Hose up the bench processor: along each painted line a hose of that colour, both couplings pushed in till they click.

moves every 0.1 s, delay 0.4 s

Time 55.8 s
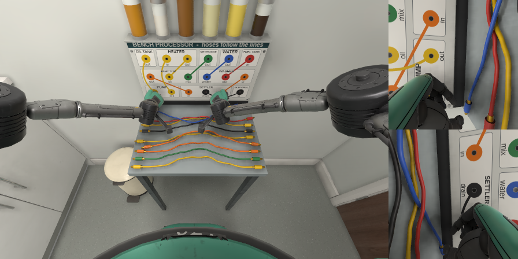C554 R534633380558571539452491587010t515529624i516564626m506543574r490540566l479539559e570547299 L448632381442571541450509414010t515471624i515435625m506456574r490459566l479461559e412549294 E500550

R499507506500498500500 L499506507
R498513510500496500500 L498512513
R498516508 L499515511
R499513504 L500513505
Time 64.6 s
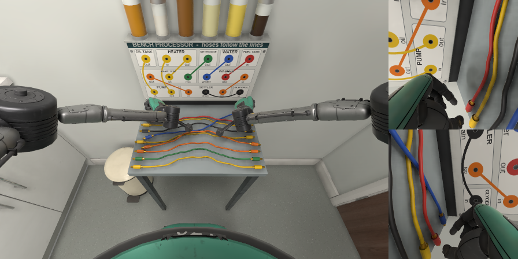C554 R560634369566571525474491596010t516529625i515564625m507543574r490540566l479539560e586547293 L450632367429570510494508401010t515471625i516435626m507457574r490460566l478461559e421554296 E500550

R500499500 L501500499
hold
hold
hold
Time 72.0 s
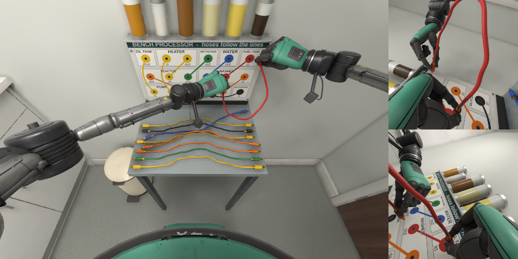C554 R555577381461559571418442503001t512535624i516557626m507545562r490543556l478542551e613544270 L526604378539563567418557495001t512466624i516443626m507455563r490457556l478458551e427571289 E500550

hold
Lt502490497
hold
hold
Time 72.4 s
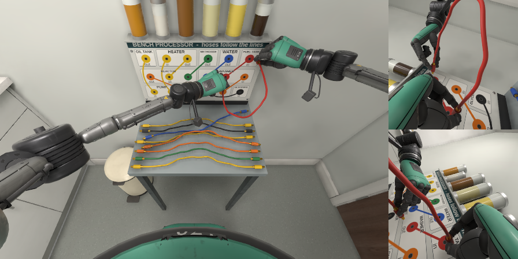C554 R556577382462559572418443503002t512535624i516558626m507545563r490543556l478542551e613544270 L526604379540562568418557495002t512466625i516443626m507455563r490457556l478458551e428572289 E500550

hold
hold
hold
R495503500 L504496504500499500500
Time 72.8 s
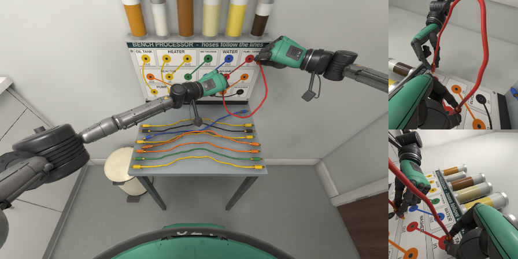C554 R556577382462559572418443503002t512535624i516558626m507545563r490543556l478542551e613544270 L526604378540562568418557495002t512466624i516442626m507455563r490457556l478458551e428572289 E500550

R491506501 L507493507499499500500
R489507501 L509491509499498500500
R492505502 L507493509499498500500
R494503501 L505495508499498500500
R496502501 L503496507
L502497504499499500500
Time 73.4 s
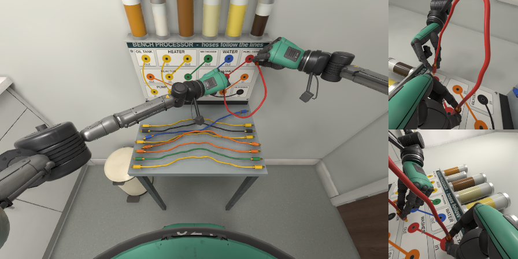C554 R553579382462559571418443503002t512535624i516558626m507545563r490543556l478542551e612545271 L528602380539563567418557494002t512466624i516442626m507455563r490457556l478458551e430569291 E500550

hold
hold
hold
hold
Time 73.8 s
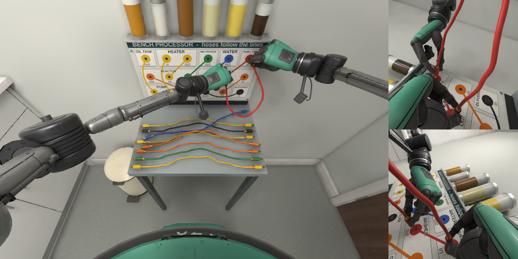C554 R551580382462559572418443503002t512535624i516558626m507545563r490543556l478542551e611545272 L530600383537563568418557491002t512466624i516442626m507455563r490457556l478458551e433567293 E500550

hold
L500499500
R500499501 L500499501
R500499503 L500499502500499500500
R500499504 L500499503
R500500505 L500500504
R500500505 L500500505
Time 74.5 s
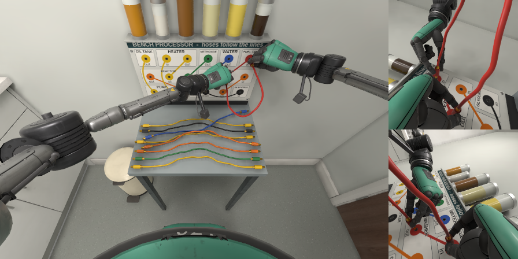C554 R551580382462559572418443503002t512535624i516558626m507545563r490543556l478542551e611545272 L530600384537564567418557491002t512466624i516442626m507455563r490457556l478458551e433566293 E500550

hold
Rt502512496 L500499502
Rt502514496i502489497 Lt502489497i502510497
Rt501511497i501492498 Li501509497
